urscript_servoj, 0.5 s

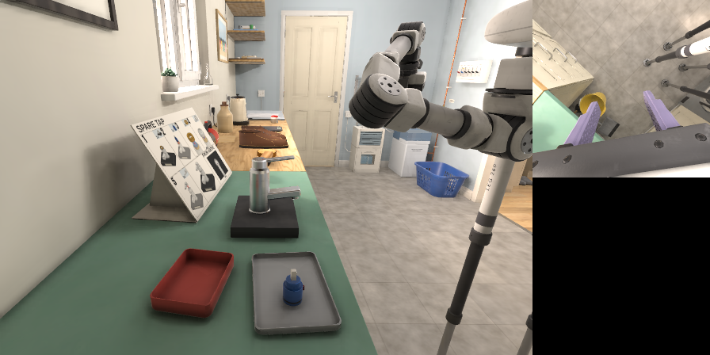R joints -18 99 49 130 55 101 -4, 409 -243 274, -10 -18 -98, -88 48 0, 65. Torso joints 670. Camera 766 718 383, 7 -94 -34, -100 -8 1
servoj([-0.3152, 1.7359, 0.8555, 2.2664, 0.9577, 1.7698, -0.0702])
rq_move(104)
set_torso([0.670])

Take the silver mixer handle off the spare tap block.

servoj([-0.6989, 1.7331, 0.9321, 2.2370, 1.0528, 1.7026, -0.1075])
